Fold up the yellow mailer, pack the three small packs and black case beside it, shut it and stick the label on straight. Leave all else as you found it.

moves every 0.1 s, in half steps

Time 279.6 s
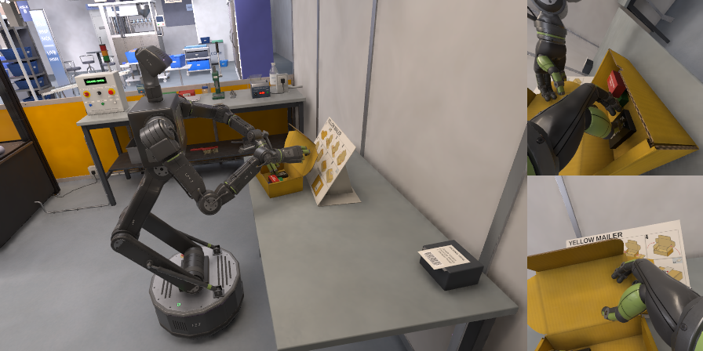C528 R526644572531557576594469484060t515509624i524584625m507582625r490540566l478539560e430657499 L497678591539592494475517595013t514466623i524439625m506439625r490460566l478461560e425617670

R478496492501502498500m500503501 Lt516501500
R443490482503504497500m500504501
R422498475503506493500 Lt515503501
R416512473504508485500
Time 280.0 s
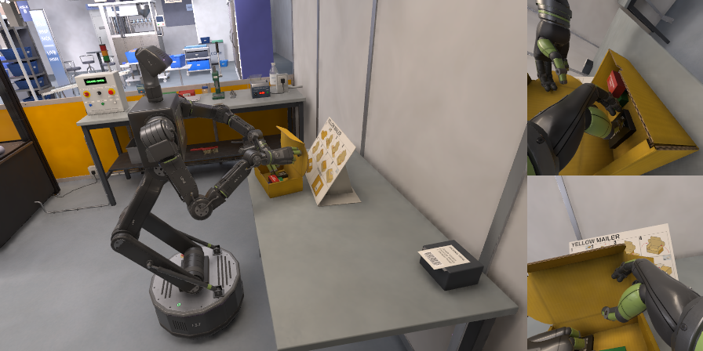C528 R514643568537554576592465480061t515509624i524584625m507586626r490540566l478539560e420661498 L497678590539592493475517595011t515464623i524439625m506439625r490460566l478461560e425617670

R437518457503508487500m499500500 Lt514505502
R469516434503506493500m500498500 Lt514506502
R499508412504504495500 L488524496499500504500t514507503
R518500401e503470402
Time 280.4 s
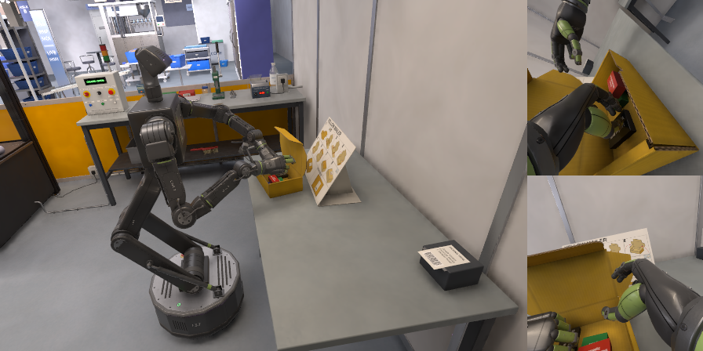C528 R508646556543550575589461475061t515509624i524584625m507585626r490540566l478539560e406663488 L497678590539592493475518595011t515465623i524439625m506439625r490460566l478461560e425617670

R535492402499498502500e529454392 L488526496t514508502
R547488410496494505500e546440396 Lt514508502
R565482432491488511500 Lt514508502
R584478457488482518500 Lt514508502
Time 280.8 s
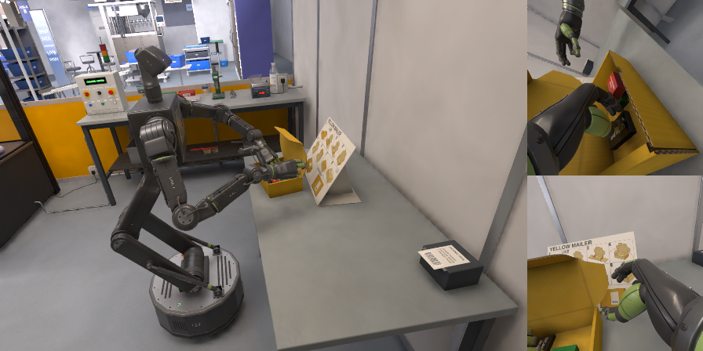C528 R520643537535555576592465483061t515509624i524584625m507584626r490540566l478539560e416650466 L496678590539592493476517595012t514466624i524439625m506439625r490460566l478461560e425618670

R595474469485478521500 Lt514508502
R596474470485478521500
R567478477489484514500 Lt514509502
R526488493
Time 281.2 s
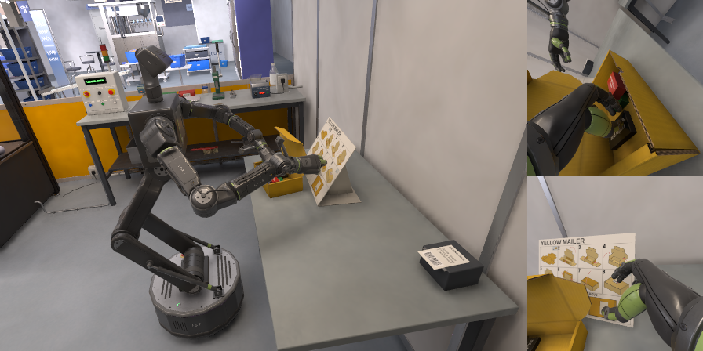C528 R536639531518564574597475498061t515509624i524584625m507584626r490540566l478539560e438630459 L496678590539592493475517595013t514466624i524439625m506439625r490460566l478461560e425617670

hold
hold
Lt513509501
hold
hold
